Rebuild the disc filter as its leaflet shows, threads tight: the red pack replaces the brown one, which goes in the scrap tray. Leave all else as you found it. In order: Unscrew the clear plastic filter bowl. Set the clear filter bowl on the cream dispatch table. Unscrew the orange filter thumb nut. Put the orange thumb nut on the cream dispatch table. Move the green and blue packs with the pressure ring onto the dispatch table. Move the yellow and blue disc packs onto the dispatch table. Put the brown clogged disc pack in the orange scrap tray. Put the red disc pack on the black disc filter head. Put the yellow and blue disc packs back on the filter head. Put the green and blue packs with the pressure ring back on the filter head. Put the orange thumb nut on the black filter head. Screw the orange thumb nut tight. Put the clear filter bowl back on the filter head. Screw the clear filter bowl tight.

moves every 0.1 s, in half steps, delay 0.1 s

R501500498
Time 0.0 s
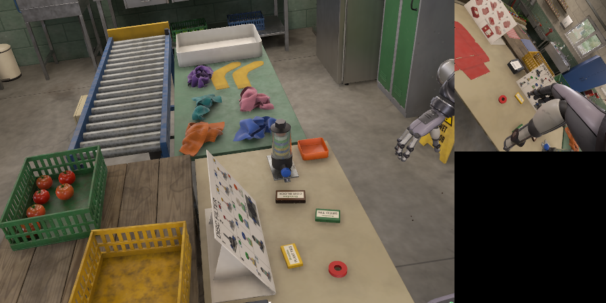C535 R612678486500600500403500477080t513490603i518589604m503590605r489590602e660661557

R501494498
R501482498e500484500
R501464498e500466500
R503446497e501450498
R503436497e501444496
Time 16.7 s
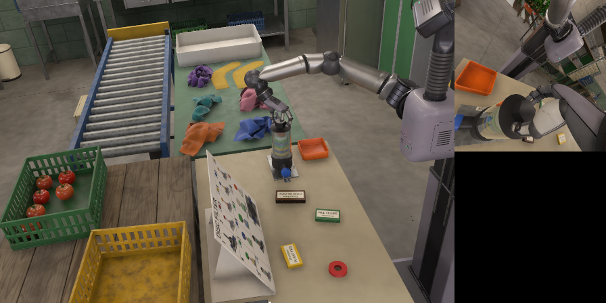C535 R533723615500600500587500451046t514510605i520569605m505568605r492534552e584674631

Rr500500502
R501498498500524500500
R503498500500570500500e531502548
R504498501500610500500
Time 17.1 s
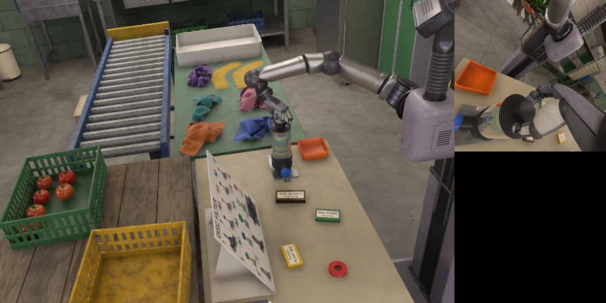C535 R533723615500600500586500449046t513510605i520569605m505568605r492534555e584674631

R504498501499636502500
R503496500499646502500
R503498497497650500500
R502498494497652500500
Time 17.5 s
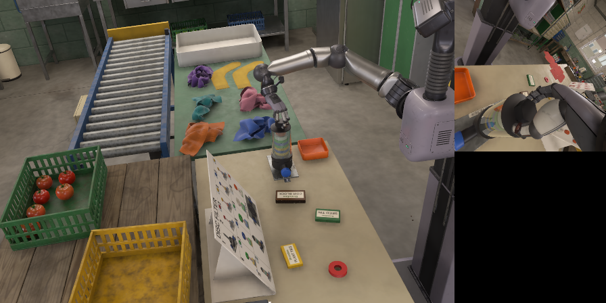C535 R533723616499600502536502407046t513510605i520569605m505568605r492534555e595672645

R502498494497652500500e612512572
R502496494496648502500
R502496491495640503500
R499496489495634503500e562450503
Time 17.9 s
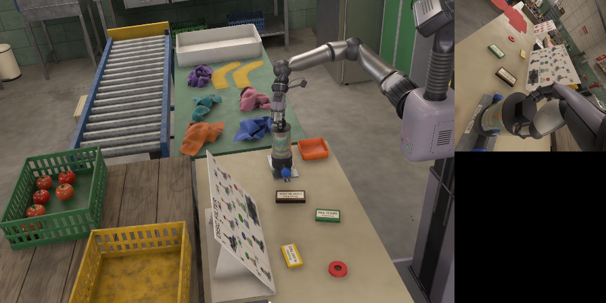C535 R533723617501600503455503411046t513510605i520569605m505569605r492534555e612673657

R499496489495626503500e541392461
R499494494496622505500e519348415
R502494501497618503500
R503496503497618503500e483344340
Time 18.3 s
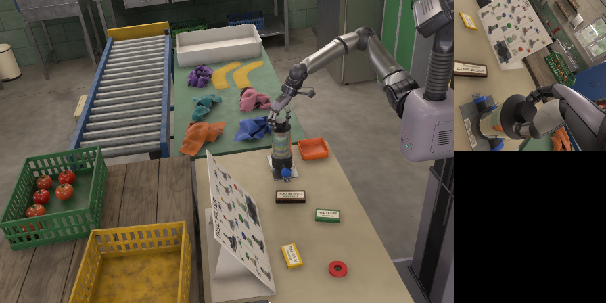C535 R533723615501600501411501455046t513510605i520569605m505569605r492534555e619659653

R502496501499618502500
R500498500499628502500e454410321
R498498499500638503500
R498498499500646503500e436478353
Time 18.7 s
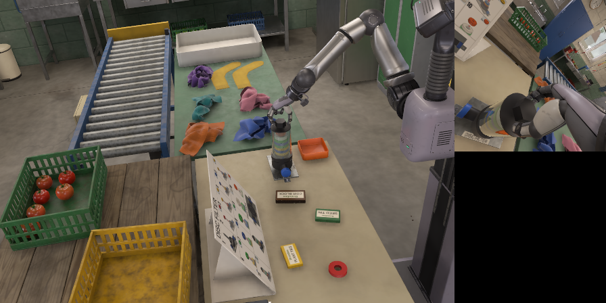C535 R533723616501600500404501527046t513510605i520569605m505569605r492534555e616637627

R500498497502650504500e430504379
R501498496500652503500
R502498494502650501500
R501500493500650500500e417552441
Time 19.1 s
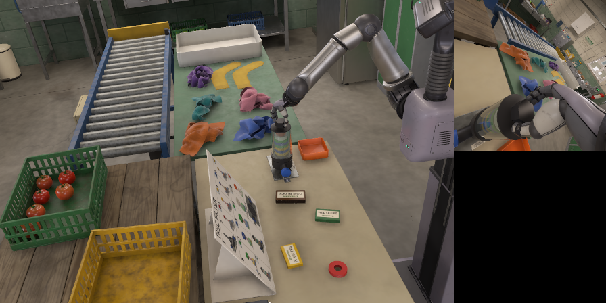C535 R533723617500600500455500589046t513510605i520569605m505569605r492534555e606635606

R501500493500650500500
R502500494500650500500e418572480
R504500495500650500500t500504500i500496500m500496500
R504498495498648499500t500505500i500495500
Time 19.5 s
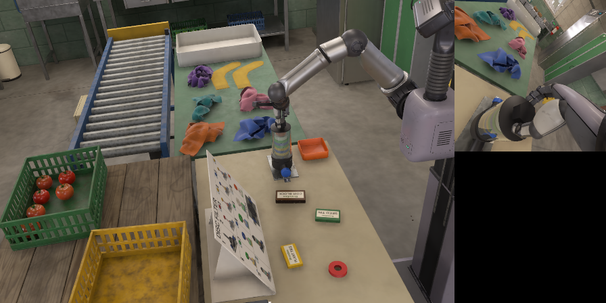C535 R533723616499600500536500593046t512510605i520569605m505569605r492534555e592644598

R504498495498640499500t500505500i500495500m500495500
R503498497500600497500t500499500i500495500m500496500
R503498497501546498500t501504499i500498500m500498500e483526499
R503496497500472500500t501516497i499493499m500494499r500500498
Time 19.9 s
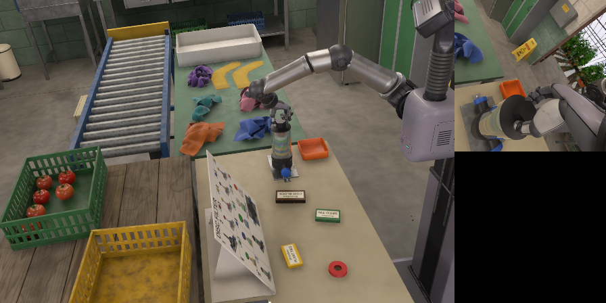C535 R533723616500600500591500542037t512514605i520564605m505563605r492534555e583656599

R503496497500414500500t502527493i499488498m500490497
R503494497500376500500t502525492i499487497m500489496r500500497
R504494498500358500500t501523494i499485497m500489497e567422477
R504494498503350500500t500518496i499489498m500491498r500500498
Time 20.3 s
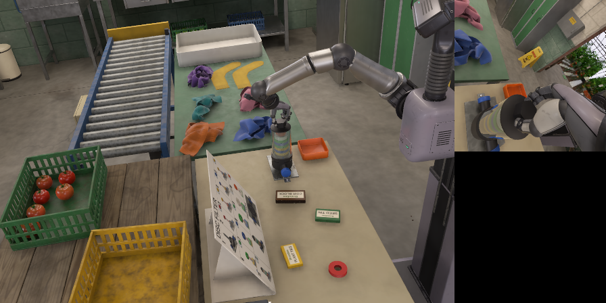C535 R533723616500600500575500566031t514518604i520563605m505561605r492534553e586652595

R504494498503348500500t499515497i499491499m500494499r500500498e582424510
R504496498503346500500t498511498i499494499m500496499r500500498
R504496498501346498500t498509498i500496499m500498499r500500498
R505496497501346498500t498507499m500500499r500500498e584450565
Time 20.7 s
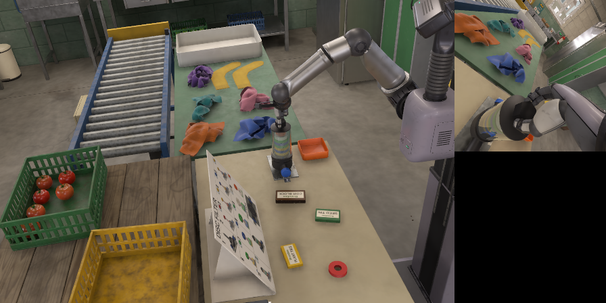C535 R533723616499600500514500599032t514516605i520561606m505560605r492534551e598640595

R505496497501348498500t497506499i500498500m500501500r500501499
R505498497500348500500t497505499
R505498497500348500500m500499500r500501501e567504646
R505498497500356500500m500499500
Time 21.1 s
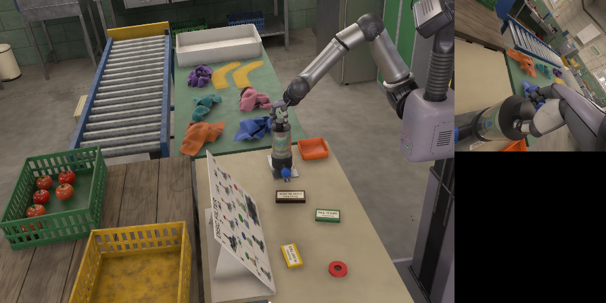C535 R533723616500600500429500570034t514515605i520562606m505561605r492535549e610633607

R505498497499364502500
R504498498500372503500t497506499i499496499
R504498498500376503500i499494499m500498499
R503498497500376503500m500497499
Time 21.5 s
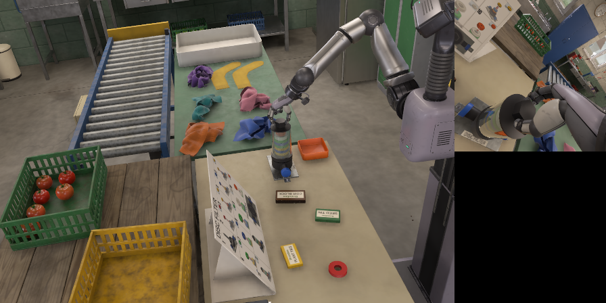C535 R533722616501600500400501502033t513516604i520564606m505562605r492535550e618642636

R501498498499372502500t498507499i499493499m500496499r500500499
R503498500499366502500r499501498
R503498503497360500500t499508499
R503498503496356502500
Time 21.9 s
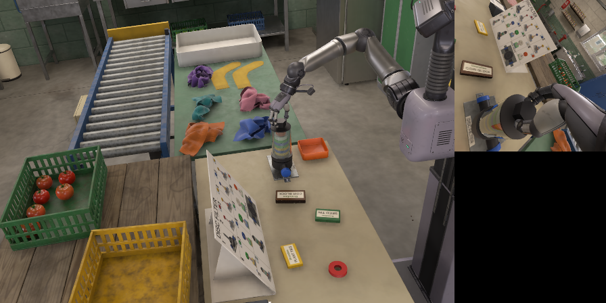C535 R533722616501600502422502438033t512517604i520563606m505561605r492535549e618666657

R502498501496352502500t499506499i499494499r500500499
R501498498496350502500m500497499
R501498498496348502500t499505499i499494499
R500498497497348500500m500495499r500500501
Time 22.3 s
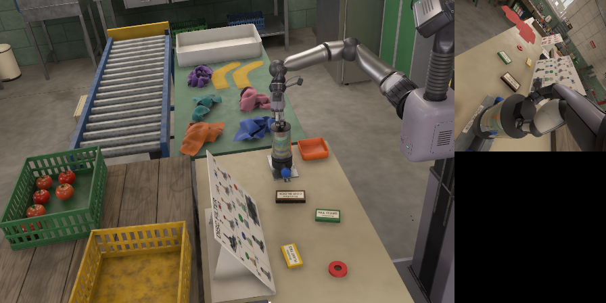C535 R533722616500600502490502401033t512518604i520564606m505562605r491536547e605671652

R500498497498348499500i499492499
R501498496498352499500i500493499r501500500
R501498496500384497500t500502500i500497500m500498500r500500499
R501498496500426497500t501500500i500501500m500501500
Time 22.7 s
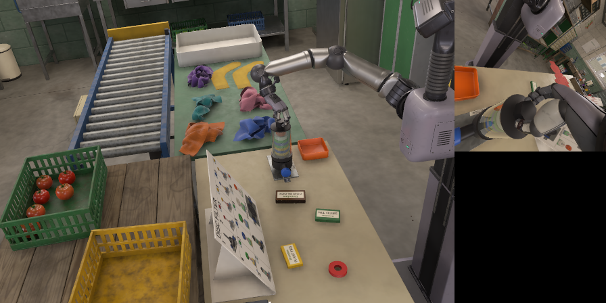C535 R533722616499600500567501426033t512517604i520564606m505562605r491536548e588672637

Rt500499500i500503500m500503500
Rt499498500i500504500m500504500
Rt499496500i500505500m500505500
R503498497502498501500t499494500i500503500r500499503
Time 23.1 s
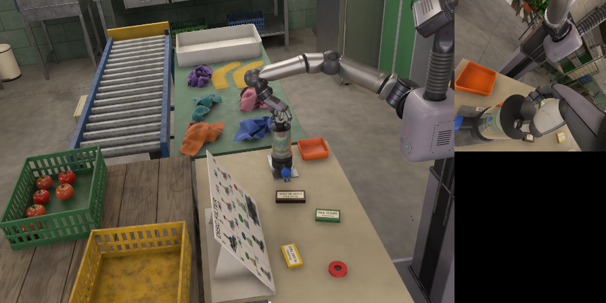C535 R533722616500600500587500451037t513515605i520566606m505564605r491536547e584673631

Rr500498505
Rt500498500m500501500r500498506
R503498500500504500500r500499505
R501498498500538500500i500499500
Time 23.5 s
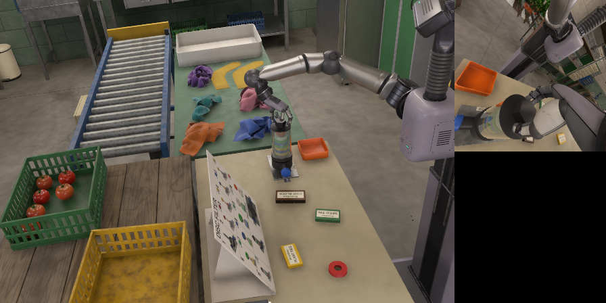C535 R533722616500600500587500451046t512510605i520569606m505568605r491534552e584673631

R501498498500582500500e539500554
R501498498500620500500r500500501
R503496500499640502500
R504496498499648502500
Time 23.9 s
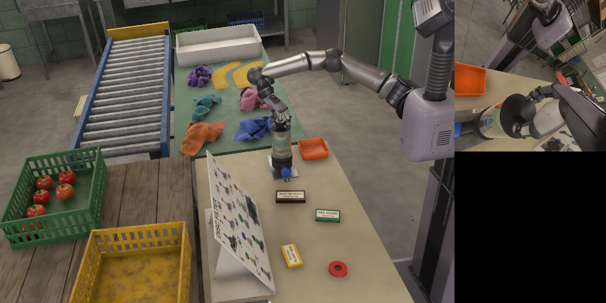C535 R533722616500600501566501425045t512510605i520569606m505568605r491534555e588673637

R504496495497650500500
R502496494497652500500
R502498494496652502500e609504565
R501498493496648502500
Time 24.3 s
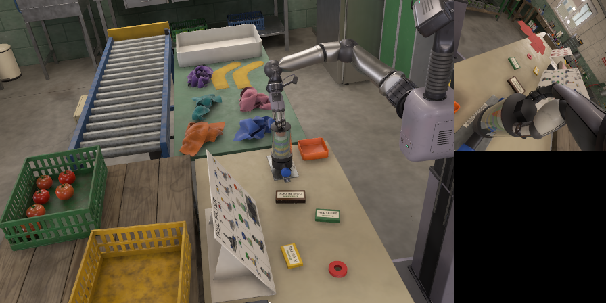C535 R533722616500600503489502401045t512510605i520568606m505568605r491534555e605671652

R500496490495642503500
R500494490495634503500e556430488
R501494493496628505500e536384446
R501494496497624503500
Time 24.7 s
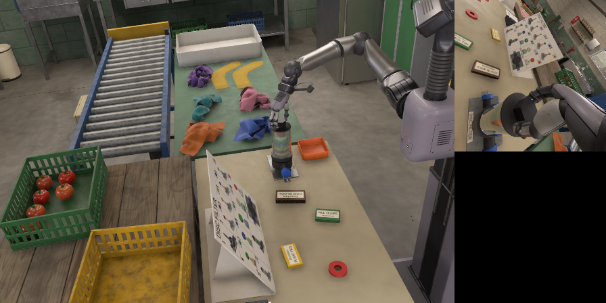C535 R533723616501600502421502439046t512510605i520568606m505569605r491534555e618666657

R501496498497624503500e490338350
R500496500497622503500
R501496498497628503500
R498498499499636502500e449430315
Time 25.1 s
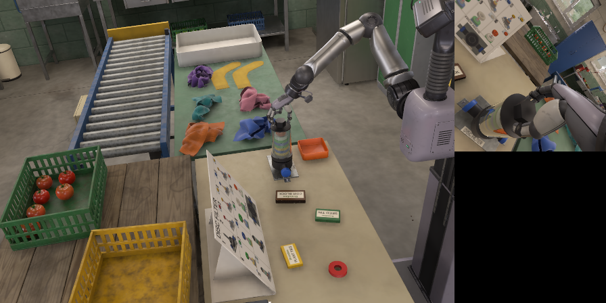C535 R533722616501600501400501503046t512510605i520568606m505569605r491534555e618642637

R498496499500646503500e441466337
R497498497502650504500
R500498497502650504500e429518391
R502500494502650501500
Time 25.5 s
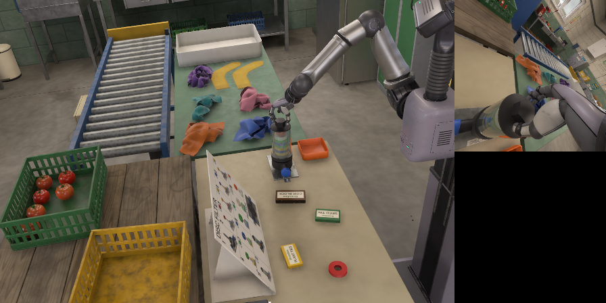C535 R533722616501600500431501572046t512510605i520568606m505569605r491534555e610634610

R502500494500650500500e418550436
R503500493500650500500
R502500494500650500500e416570473
R502500494500650500500
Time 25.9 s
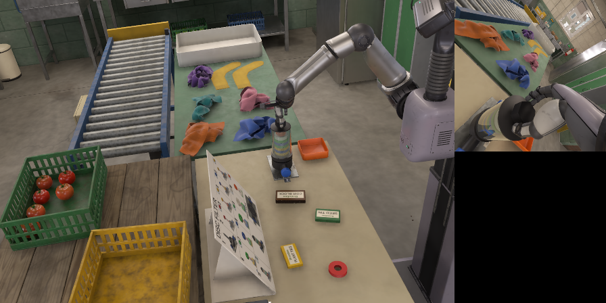C535 R533722616499600500508500600046t512510605i520568606m505569605r491534555e597640597

R502498494500648500500t501505500i500495500m500495500
R504498495498648499500e436580525
R503498497498618499500t500505500i500494500m500495500
R503498497500570497500t500504500m500496500
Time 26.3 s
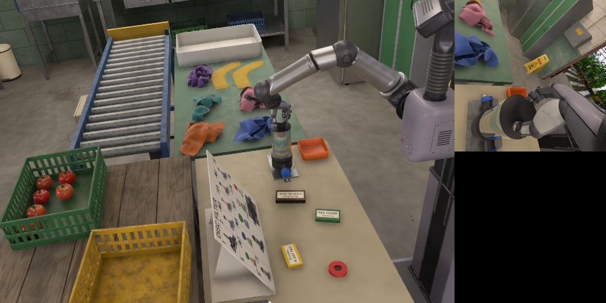C535 R533722616499600500579501561039t513513605i520565606m505565605r491534555e585652597

R504496498501500498500t500506499i499495499m500498499
R504496495500434500500t501513497i499492498m500495498r500500498
R504496495502388501500t501510498i499494499m500497499e544440477
R504496495500364500500i499494499r500500497
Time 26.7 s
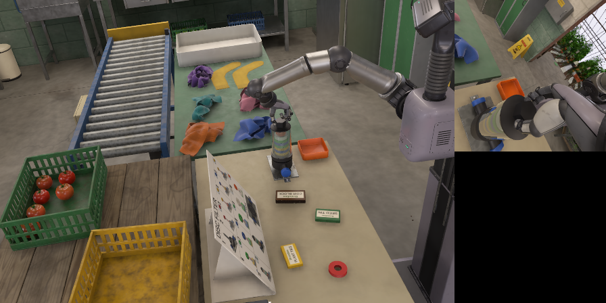C535 R533722616500600500588500547033t514517604i520563605m505562604r491534555e583655598

R503494497501352498500t498509499
R504494498501348498500t498512497i499491498m500494499r500500498e579422507
R504494498501346498500r500500498
R505496497500346500500t497511498i499492499m500496500r500500498e586434543
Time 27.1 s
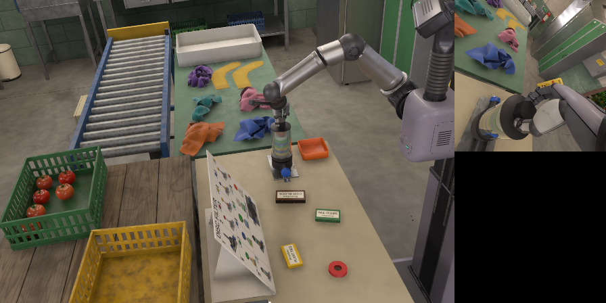C535 R533722616500600500532500595032t514517604i520562605m505561604r491534552e593644596

R505496497500346500500t497510498i499494499m500498499r500501498
R505496497500348500500t497509499i499496500m501499500r500501498e581460581
R505496497500348500500t497508499r500501498
R507496495500346500500t496507499i500497500m501500500e574500634
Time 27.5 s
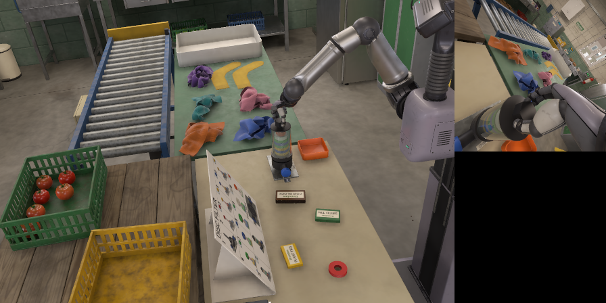C535 R532722616500600500451500587032t514516604i520561605m505560605r491534549e606634604

R507498495502352501500t496506499r500501500e566528661
R507498498500360503500t497504499i500497499m500501500r500500501e560564684
R504498498500370503500t497503499i499497499r500500502
R504498498500374503500t498502500r500499503
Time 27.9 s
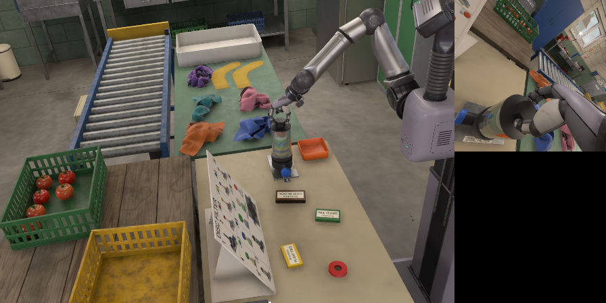C535 R533722615501600500403501526033t514516605i521563606m506562605r491535548e616637627

R503498497500376503500t498503499i499495499m500498499e521674666
R501498498500374503500t498507499i499493499m500496499r500500501
R503498500499370502500t498508498r500501498
R502496501499364502500t499510498i499493499m500495499
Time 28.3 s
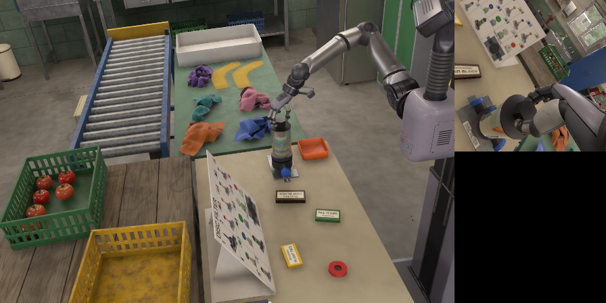C535 R533722615501600501409502459033t513516604i520562605m505562605r491534551e619660654

R502496501497358503500i499494499m500496499
R502496501496352502500t499508499r500501498
R500496500496350502500t498507499
R500496497496348502500t498506499i499494499
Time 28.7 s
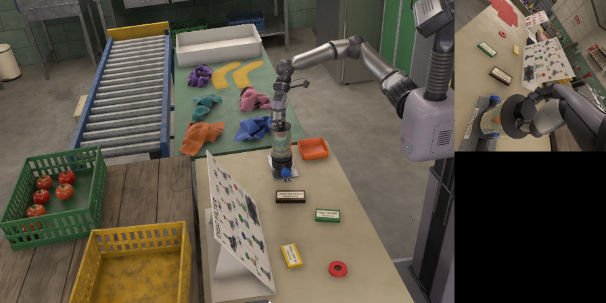C535 R533722616501600502462502408032t513518604i521563605m505562605r491536549e610671656

R498496496496348502500t498505499m500495499r500500499
R499496494497348500500t499504499
R499496494498348499500
R499496494500368497500t499503500i500496500m500497500
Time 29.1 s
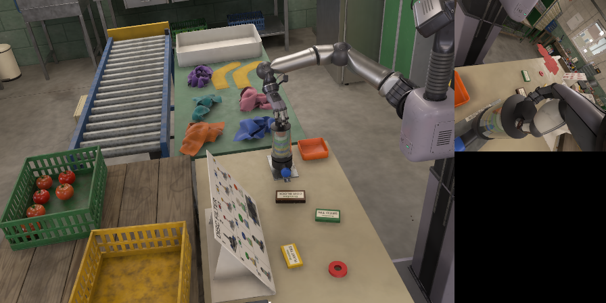C535 R533722616499600501533501406032t513518604i521563606m505563605r491536547e593672643

R499496494501410498500t500501500i501500500m500501500
R501496496501450498500t500499500i500502500m500502500
Rt499498500i500503500m500503500
Rt499497500i499504500m500504500
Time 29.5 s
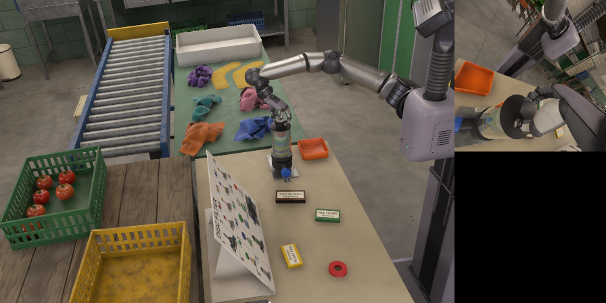C535 R533722616500600500585500448034t514516604i521563606m505563605r491536547e584673632

Rt499495500i500505500m500505500r500499502
Rt499495500i499504500m500503500r500499504
Ri499502500r500499504
Rt500499500r500499505
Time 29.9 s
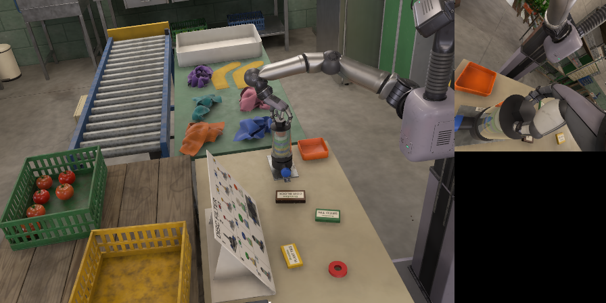C535 R533721616500600500587500451044t513511605i521568606m505568605r491535549e584673631

R503500497500520500500r500499504
R503500497502562501500r500499503e527502543
R501500498500602503500r500500502
R503496500499626502500
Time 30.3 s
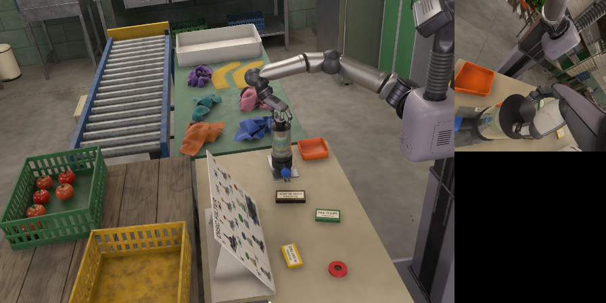C535 R533722616500600501582500442046t512510605i520569606m505568605r491534554e585673633

R504496498497638500500
R503496497497642500500
R502496494497642500500
R502496494497642500500
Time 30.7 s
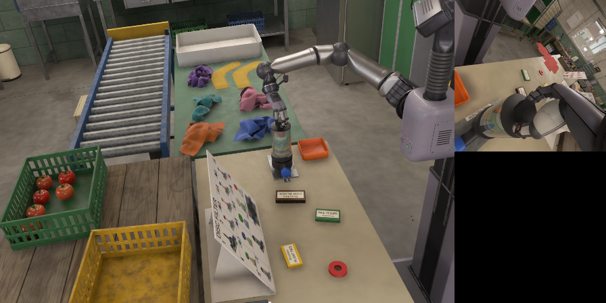C535 R533722616499600502523502403046t513510605i520569606m505568605r491534555e598672647

R502498494497642500500e602506559
R501498493496642502500
R499496492496640502500
R499496492496634505500
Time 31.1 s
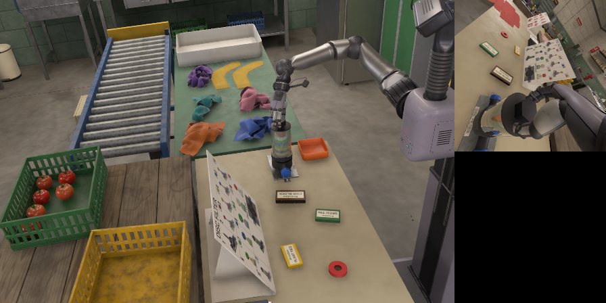C535 R533722616501600503446503416046t513510605i520569606m505569605r491534555e614671657

R501494493496628505500
R501494496496624505500e511356406
R503496500497622503500
R502496501499626502500e474370348
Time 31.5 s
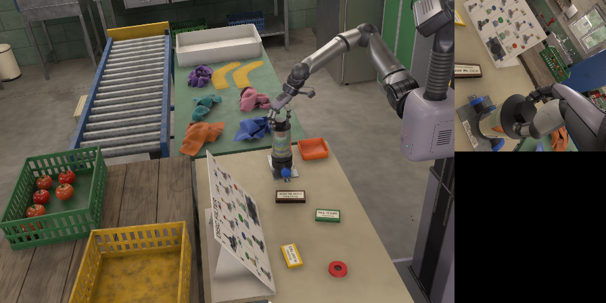C535 R533722615501600501404501472046t513510605i520569606m505568605r491534555e620656651

R500498500499634502500
R498498499500640503500e445434345
R497496497502642504500
R497496497502644504500
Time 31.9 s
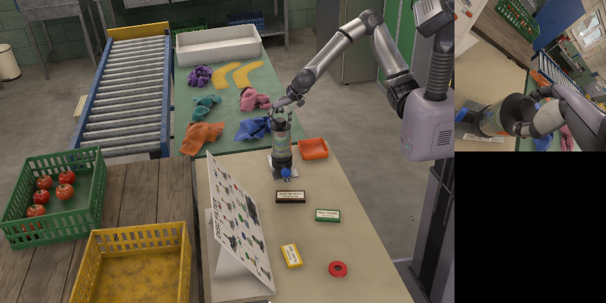C535 R534722616502600500410502543046t513510605i520569606m505568605r491534555e615637627

R500498497502644504500t500502500i500499500m500498500e426510397
R502500494500642503500t500505500i500495500m500495500
R502500494502640501500m500495500
R503500493500608500500t501500500i500495500m500495500
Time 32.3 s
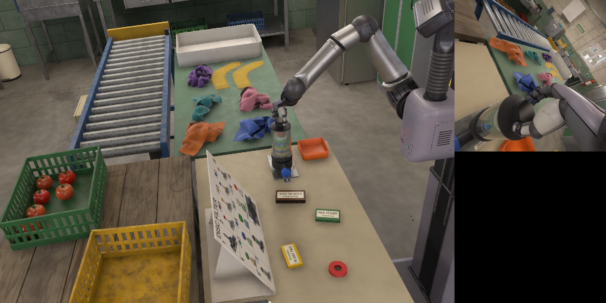C535 R533721616500600500468500595042t512512605i520567606m505566605r491534555e604637608

R501498493500562500500t502502500i500499500m500499500
R500498497500494500500t502511499i500495499m500496499r500500499e502498507
R503498500500434500500t502521496i499491498m500492497r500500497e536476532
R503498500500390500500t501518496
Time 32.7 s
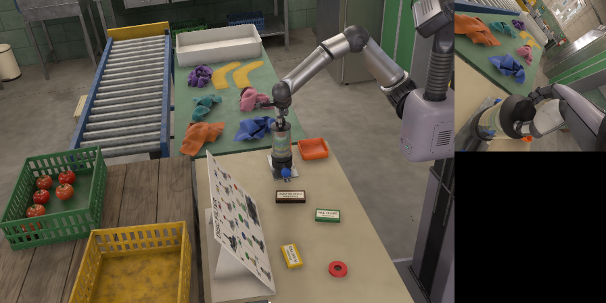C535 R533722616500600500510500600035t513515604i520564606m505562605r491534555e597641602

R504496498500370500500i499492498m500492498e573466569
R503496500500360500500r500500498
R504498498500358500500r500500498e577492608
R504498498500356500500t499516496i500493499m500494498r500500498
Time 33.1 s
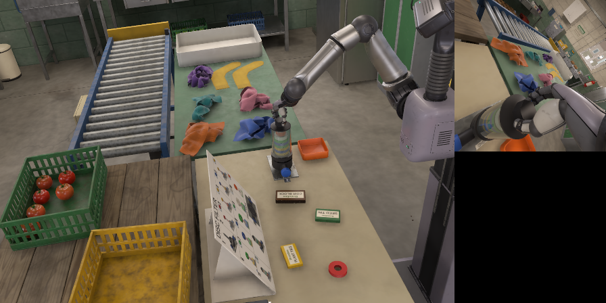C535 R533722616500600500449500586032t514516604i520561605m505561605r491534552e607636612

R504498498500356500500t498514497i500495499r500500498
R503498497500360503500t498512498m500495499r500501498e558572657
R503498497500368503500t497510498i499495499m500495499r500501498
R503498497500374503500r500501498
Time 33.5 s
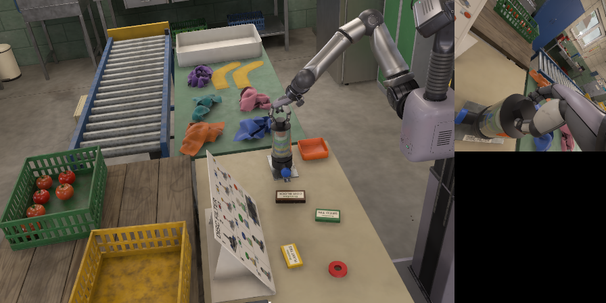C535 R533721616501600500403501525032t514517604i521562605m505561605r491534549e617640633

R501498496500376503500t498509499i499495500e514670639
R501498496499374502500t498508499m500495499r500501499e493682610
R500498500499370502500t500508499i499496500
R502498504499366502500t501508499i500498500m500497500
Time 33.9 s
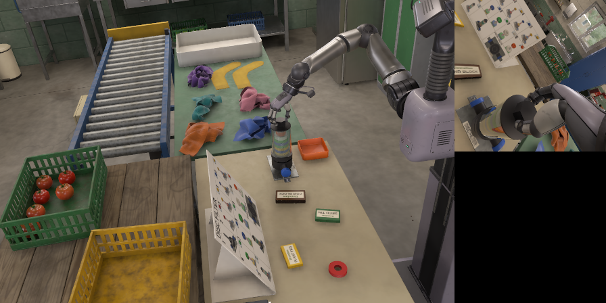C535 R533721615501600501409501458033t511515605i520561605m505561605r491536547e619663656

R502498501499360502500t501507499i500499500
R500498500496358502500t499509498i500497499m500496499r500499501
R501498498496356502500t500516496i499492498m500492497r500499502
R500498497496356502500t501524493i498487497m500487495r500500501
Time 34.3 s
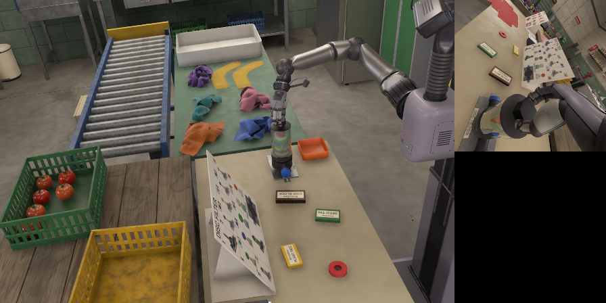C535 R533721616501600502462502407033t513517604i520562606m505562606r491536547e610673656

R499498494497356500500t501526492i498485497m500485495
R499498494497358500500t501526491i498485496m500484494r500501499
R499498494498358499500m500485495
R501498496500364500500t501525492i498487497r500500499
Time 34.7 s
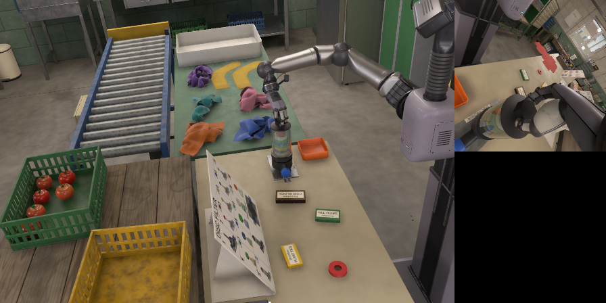C535 R533721616500600501539501408030t513518604i520561605m505562605r491536548e594673644

R502496494501400498500t501524493i498488497m500487496
Rt501522493i498489497
Rt501521494i498490498m500488497
R503498500500492500500t501520495i498491498m500489497
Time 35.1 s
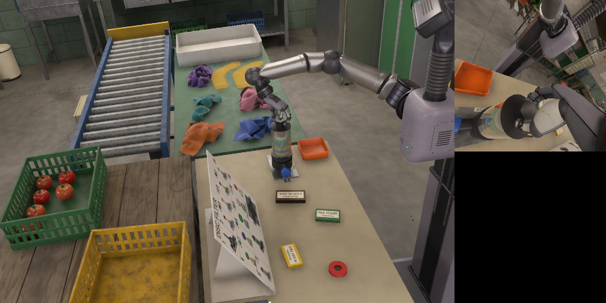C535 R533721615500600500584500446031t512518604i520561605m505561605r491536547e584673632

Rt501519495
Rt501518495
Ri499491498
Rt501517496m500490497
R503492497500506500500t501519495m500489496
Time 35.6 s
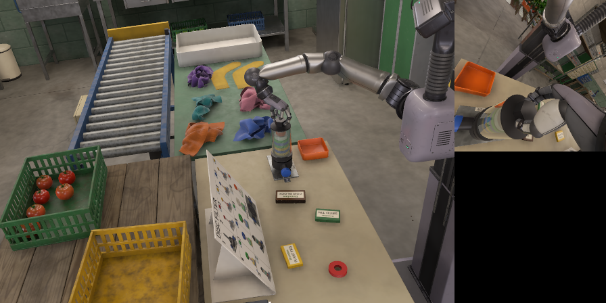C535 R533721616500600500586500449031t512517604i520561605m505562605r491536547e584674632

R503486497500514500500e507502511
R503472497502530501500
R503458500502544501500t502520495i498490498
R503440500500564500500t502521495
